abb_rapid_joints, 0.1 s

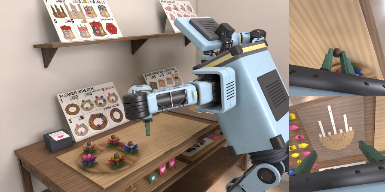R joints 4 121 34 112 119 -86 36, 424 -370 285, 0 0 -100, 0 100 0, 110. L joints 113 72 -94 130 -96 84 -74, 381 315 86, 0 -1 -100, -74 67 -1, 20. Torso joints 405. Base. Camera -467 1177 600, 68 -69 -26, -72 -69 -6
T_ROB_R: MoveAbsJ [3.8,121.0,34.0,111.6,119.1,-86.2,35.8], vmax, fine, tool0;
T_ROB_R: g_MoveTo 110.0;
T_ROB_L: MoveAbsJ [112.8,72.1,-94.3,129.7,-95.7,84.2,-74.0], vmax, fine, tool0;
T_ROB_L: g_MoveTo 20.0;
Set_torso [405.3];
Set_base [0.0,0.0,0.0];

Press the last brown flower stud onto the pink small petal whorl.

T_ROB_R: MoveAbsJ [3.8,121.1,34.0,111.6,119.1,-86.2,35.8], vmax, fine, tool0;
T_ROB_L: MoveAbsJ [113.5,78.0,-92.2,124.6,-93.4,85.8,-85.1], vmax, fine, tool0;
T_ROB_L: g_MoveTo 8.8;
Set_base [-0.1,0.2,0.0];
